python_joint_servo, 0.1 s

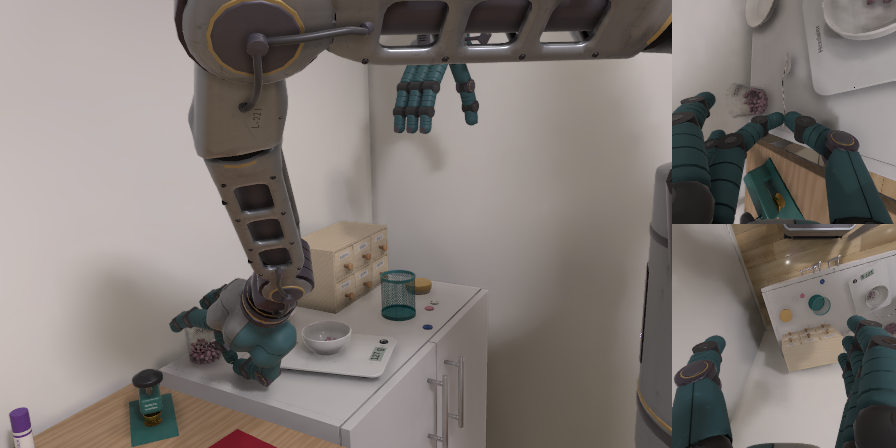R joints 2 32 5 85 -25 66 -77, 737 -257 447, 0 0 -100, 0 100 0, 202, tips 0 -119 232, 37 116 235, 0 116 235, -37 116 235. L joints 59 67 34 107 0 -24 -50, 773 345 41, 70 -17 -69, -71 -26 -65, 0, tips 0 15 232, 37 -124 232, 0 -11 234, -37 -124 232. Torso joints 192. Camera -86 882 525, 71 -67 -23, -69 -72 -4
right.servo_j([0.041, 0.556, 0.094, 1.488, -0.441, 1.151, -1.340])
right.gripper.move(0.202)
right.move_thumb(0.000, -0.119, 0.232)
right.move_index(0.037, 0.116, 0.235)
right.move_middle(0.000, 0.116, 0.235)
right.move_ring(-0.037, 0.116, 0.235)
left.servo_j([1.021, 1.164, 0.595, 1.874, -0.008, -0.418, -0.872])
left.gripper.move(0.000)
left.move_thumb(0.000, 0.015, 0.232)
left.move_index(0.037, -0.124, 0.232)
left.move_middle(0.000, -0.011, 0.234)
left.move_ring(-0.037, -0.124, 0.232)
torso.move(0.192)

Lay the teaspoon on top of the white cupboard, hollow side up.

left.servo_j([1.018, 1.168, 0.591, 1.871, -0.004, -0.421, -0.868])
left.move_thumb(0.000, 0.007, 0.229)
left.move_index(0.037, -0.125, 0.232)
left.move_middle(0.000, 0.003, 0.228)
